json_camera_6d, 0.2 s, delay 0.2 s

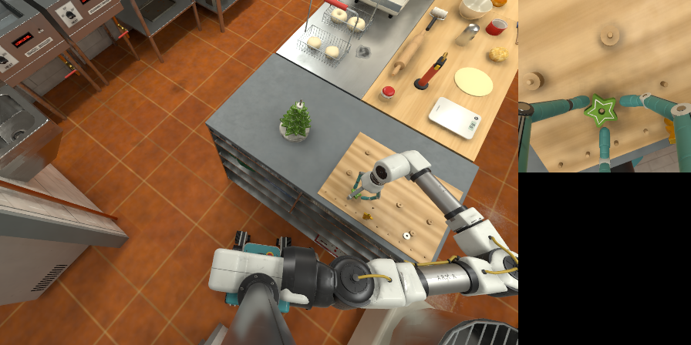R 426 94 1027, 0 37 93, -3 93 -37, 48, tips 0 -30 200, 26 15 200, -26 15 200. Base. Camera 1025, -1 -36 -93
{"arm": {"position": [0.426, 0.094, 1.027], "rotation": [1.000, 0.023, -0.014, -0.027, 0.929, -0.369], "gripper": 0.048, "thumb": [0.000, -0.030, 0.200], "index": [0.026, 0.015, 0.200], "middle": [-0.026, 0.015, 0.200]}, "base": [0.000, 0.000, 0.000]}

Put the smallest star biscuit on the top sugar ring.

{"arm": {"position": [0.425, 0.095, 1.028], "rotation": [1.000, 0.023, -0.015, -0.027, 0.929, -0.368], "gripper": 0.037, "thumb": [0.000, -0.024, 0.200], "index": [0.021, 0.012, 0.200], "middle": [-0.021, 0.012, 0.200]}, "base": [0.000, 0.000, 0.000]}
